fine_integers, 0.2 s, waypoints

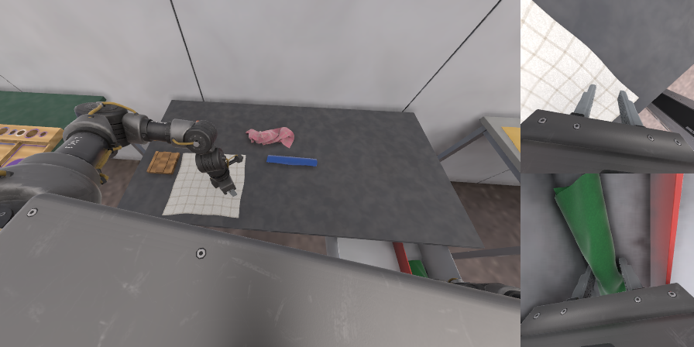R 197 -685 642, 3 -17 -98, -15 97 -17, 43. L 386 192 872, 2 -17 -99, -78 -61 9, 40. Base. Head 12 60. Camera 115 14 1523, 49 10 -87, 21 -98 0
19746,-68465,64234,-2302,31081,-2733,4267,38618,19160,87172,26954,-13015,1405,4040,0,0,0,2098,10479

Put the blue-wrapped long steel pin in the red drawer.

19723,-68329,64711,-2276,31080,-2747,4267,38623,19156,87187,26954,-13016,1405,4040,0,-4,-2,2102,10477
